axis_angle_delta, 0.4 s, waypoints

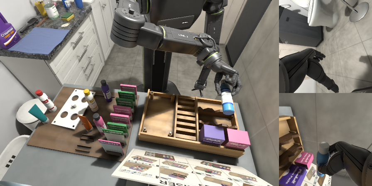R 554 35 980, 77 -29 -57, 43 89 13, 27, tips 13 18 104, 20 59 106, 5 57 105, -9 36 47, -18 34 43. L 83 319 391, -47 -15 -87, 25 -97 3, 81, tips 13 10 103, 18 -89 104, 3 -90 105, -11 -90 102, -24 -88 86. Base. Camera 822 -338 1428, -62 12 -78, 24 97 -4

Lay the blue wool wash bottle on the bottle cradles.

right position: 0.0 1.6 -8.6; rotation: -0.20 -0.01 0.98 0.4; gripper: 1.2; thumb: 0.1 1.9 -0.5; index: -0.1 -1.0 -0.2; middle: 0.0 -0.8 -0.3; ring: 0.0 0.0 0.0; little: 0.1 -0.1 0.1
left position: 0.0 0.0 0.0; rotation: 0.90 -0.43 0.04 0.2; thumb: 0.0 0.0 0.0
base: 0.0 0.0 0.0
